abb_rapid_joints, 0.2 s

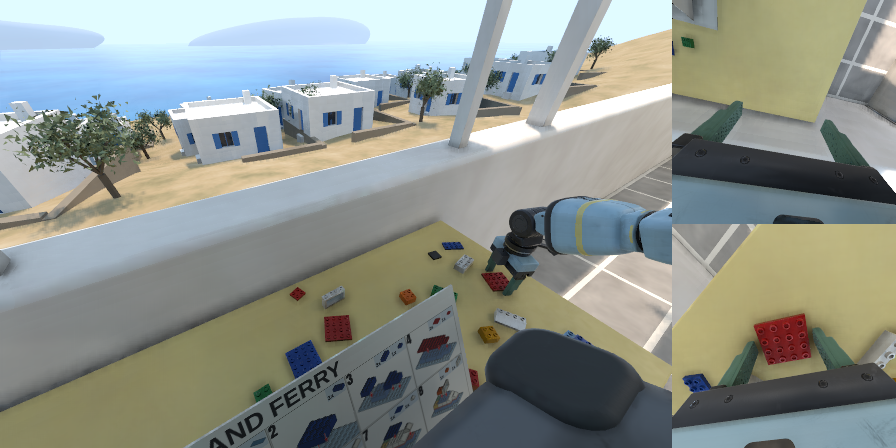R joints 118 83 -123 67 104 -58 -83, 374 -700 13, 1 -1 -100, -90 45 -1, 77. L joints 143 61 -84 99 107 -114 42, 463 368 399, 1 0 -100, 0 100 0, 110. Torso joints 381. Base. Head -31 37. Camera 198 -45 578, 69 -41 -60, -51 -86 0
T_ROB_R: MoveAbsJ [117.7,83.4,-123.0,67.3,104.1,-58.0,-83.4], vmax, fine, tool0;
T_ROB_R: g_MoveTo 77.3;
T_ROB_L: MoveAbsJ [143.4,61.4,-84.3,98.8,106.6,-114.2,41.6], vmax, fine, tool0;
T_ROB_L: g_MoveTo 110.0;
Set_torso [380.8];
Set_base [0.0,0.0,0.0];
Set_head [-31.0,36.8];

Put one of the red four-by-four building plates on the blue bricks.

T_ROB_R: MoveAbsJ [117.5,83.4,-122.8,67.1,104.9,-58.0,-84.1], vmax, fine, tool0;
T_ROB_R: g_MoveTo 37.3;
Set_base [-0.1,-0.2,0.0];
